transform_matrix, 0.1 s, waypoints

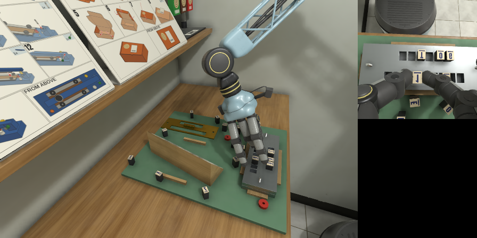R 682 68 92, -52 5 -85, 5 100 3, 9, tips 0 -18 175, 30 95 176, 0 15 178, -30 94 177. Camera 696 589 511, 37 -74 -56, -91 -40 -8
matrix: -0.855 0.048 -0.516 0.682 0.024 0.998 0.052 0.068 0.518 0.032 -0.855 0.092; gripper: 0.009; thumb: 0.000 -0.018 0.175; index: 0.030 0.095 0.176; middle: 0.000 0.015 0.178; ring: -0.030 0.094 0.177

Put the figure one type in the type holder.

matrix: -0.854 0.051 -0.518 0.682 0.027 0.998 0.054 0.068 0.520 0.032 -0.853 0.078; gripper: 0.000; thumb: 0.000 -0.010 0.173; index: 0.030 0.096 0.176; middle: 0.000 0.003 0.173
